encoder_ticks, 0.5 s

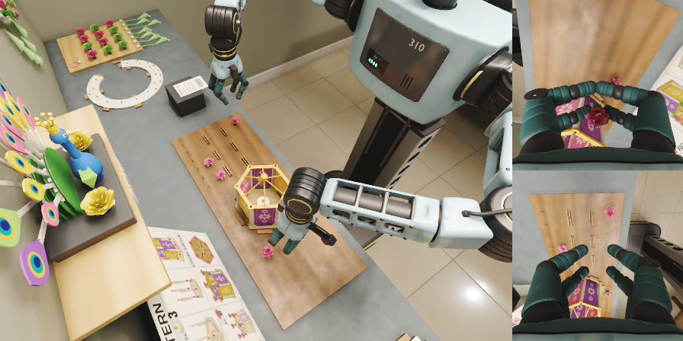R joints 106 70 -106 117 -86 86 46, 423 -286 210, 0 0 -100, -100 1 0, 25, tips 19 -20 131, 19 21 131, -19 21 131, -19 -21 131. L joints 86 38 -99 92 -94 79 72, 501 154 121, 1 0 -100, 96 29 1, 0, tips 19 5 109, 19 -8 109, -19 -14 109, -19 14 109. Torso joints 735. Base. Camera 709 322 789, -30 -47 -83, -85 53 0
3252,2842,841,3374,1070,3030,2575,25,19,-20,131,19,21,131,-19,21,131,-19,-21,131,3026,2480,927,3100,977,2944,2865,0,19,5,109,19,-8,109,-19,-14,109,-19,14,109,735,0,0,2048

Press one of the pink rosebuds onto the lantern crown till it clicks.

3255,2842,842,3374,1072,3033,2575,25,19,-20,131,19,21,131,-19,21,132,-19,-22,132,3076,2398,934,3133,1015,2980,3010,0,19,4,108,19,-6,108,-19,-12,108,-19,12,108,733,0,0,2048
